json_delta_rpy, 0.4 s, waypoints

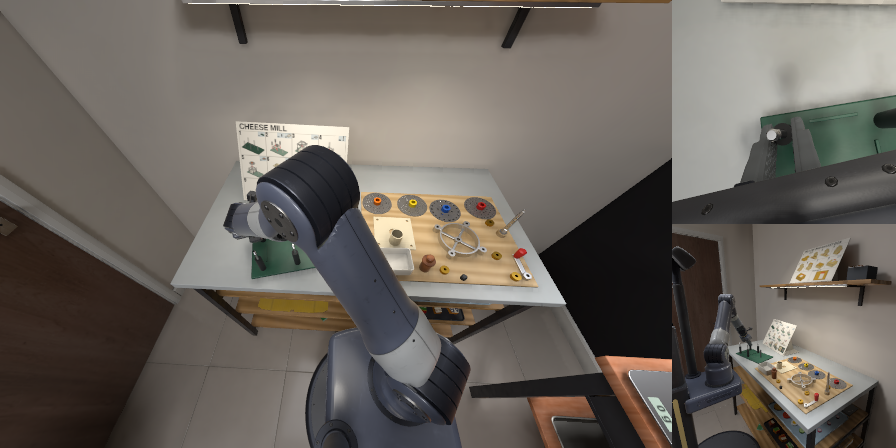R 460 430 70, 48 17 -86, 33 -94 0, 18. Base. Camera 16 157 680, 62 2 -78, 3 -100 0

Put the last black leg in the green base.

{"arm": {"position": {"x": -0.3, "y": 0.0, "z": -0.8}, "rotation": {"roll": -0.1, "pitch": 0.2, "yaw": 0.0}, "grip": 0.33}, "base": {"forward": 0.0, "left": 0.1, "turn_left": 0.0}}
